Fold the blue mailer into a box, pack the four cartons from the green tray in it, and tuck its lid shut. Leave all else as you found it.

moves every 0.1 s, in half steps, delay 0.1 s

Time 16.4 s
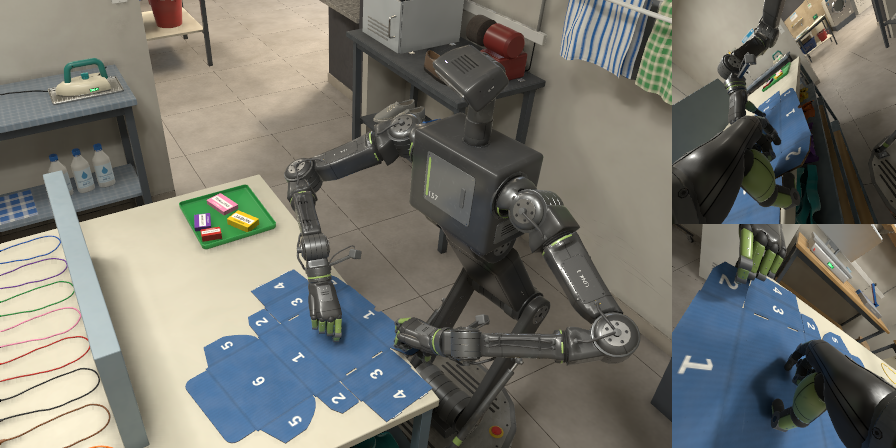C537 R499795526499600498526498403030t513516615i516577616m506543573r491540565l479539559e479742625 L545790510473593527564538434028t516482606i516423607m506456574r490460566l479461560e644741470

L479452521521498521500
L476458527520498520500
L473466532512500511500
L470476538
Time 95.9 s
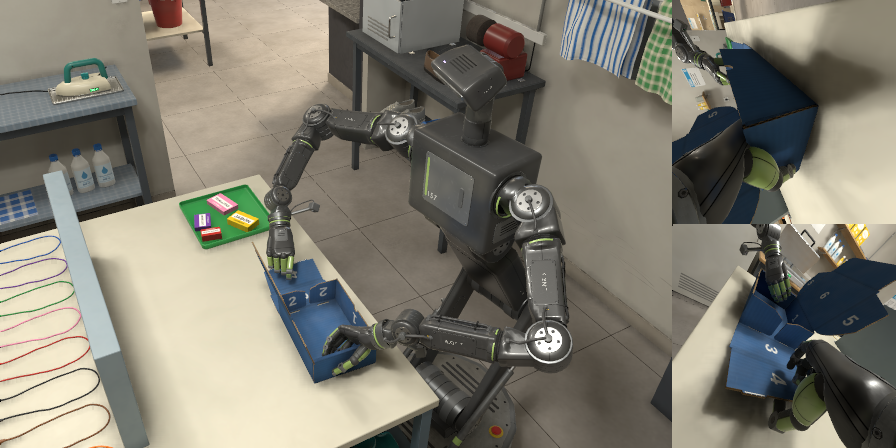C537 R469790575504594467510467406028t516517607i516576607m506543574r490540566l479539560e492724676 L500791493432560458540482410005t515467624i521446625m504448624r488450622l473448609e610743465

R511442479470500497500
R514440471472500496500e504492507
R521438460478500496500e497498497
R523440450485500498500e493508490
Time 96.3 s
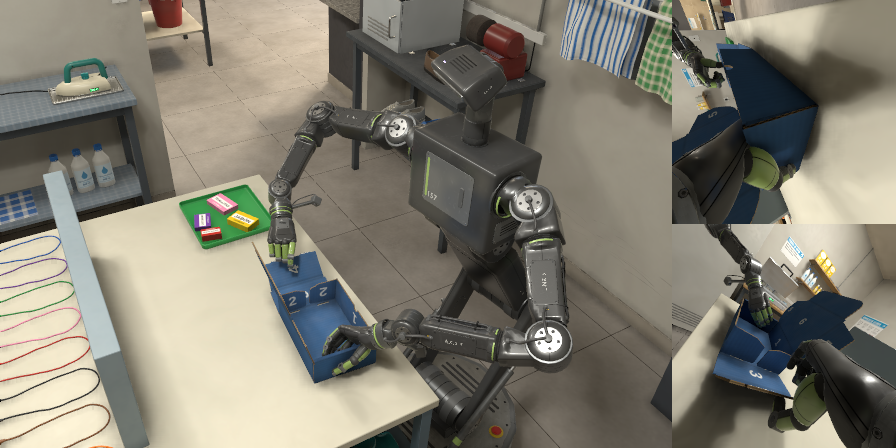C537 R472777569506586449509449415028t516517606i516576607m506543574r490540566l479539560e493724678 L500791493432560458540482410005t515467624i521446625m504448624r488450622l473448609e610743465

R527450443492500500500
R529458439
R530466438
R531472435
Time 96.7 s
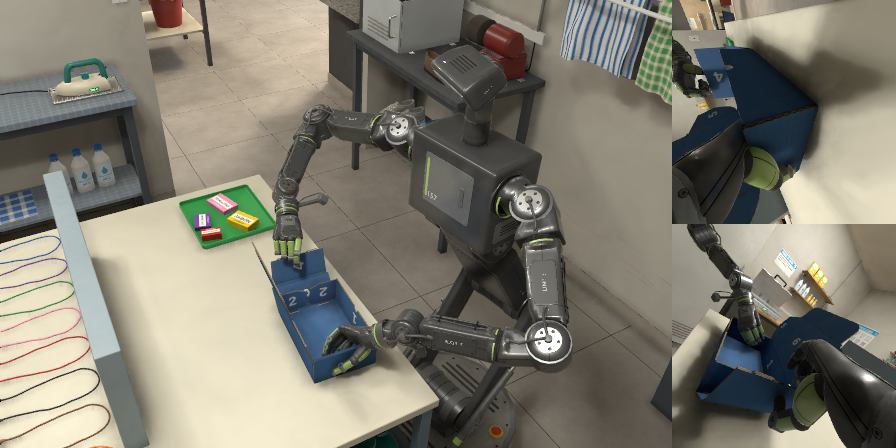C537 R478767554506584446509446417028t516517606i516576607m506544575r490540566l479539560e489725672 L500791493432560458540482410005t515467624i521446625m504448624r488450622l473448609e610743465

R529482439
R526492445t500501500
R523500450
R518500463
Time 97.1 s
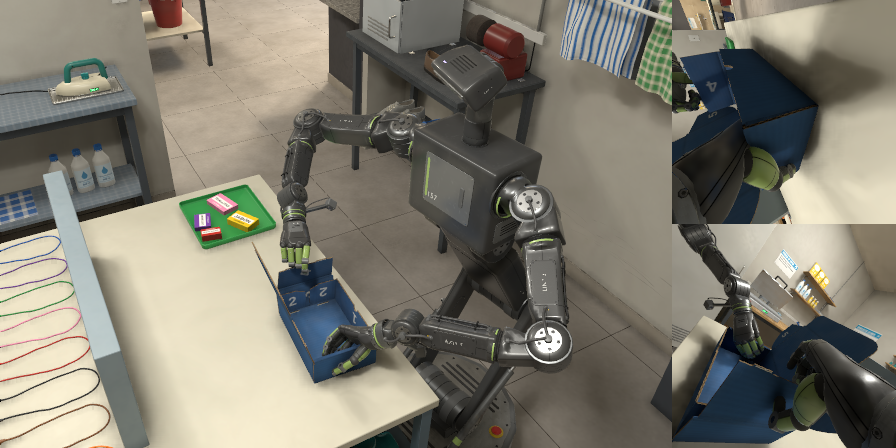C537 R483765544506584446510446416027t516518606i516576607m506544574r490540566l479539560e482723663 L500791493432560458540482410005t515467624i521446625m504448624r488450622l473448609e610743465

R501488501
R484476542
R471484572
R464498583
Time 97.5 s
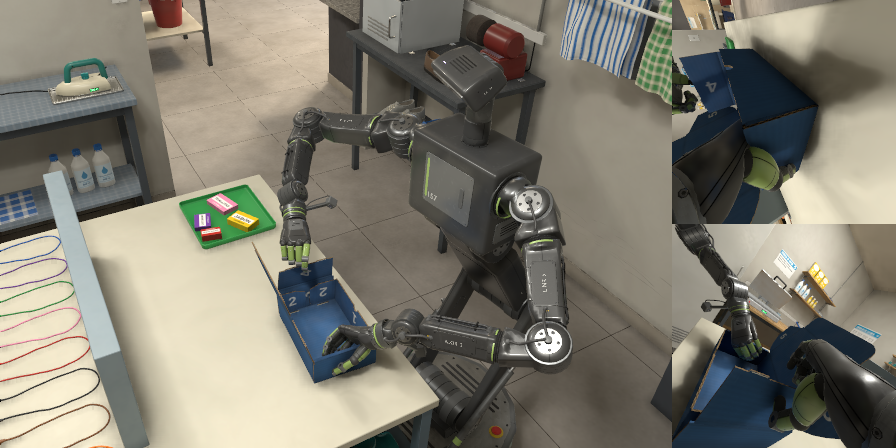C537 R480762550506584446509446416027t516518606i516576607m506543574r490540566l479539560e486723669 L500791493432560458540482410005t515467624i521446625m504447624r488450622l473448609e610743465

R464506583500498500500t500499499
R464506580504496502500t499495503i499505505
R464506580510490502500t500491512i499514517
R464508580515484502500t500482517i500524516
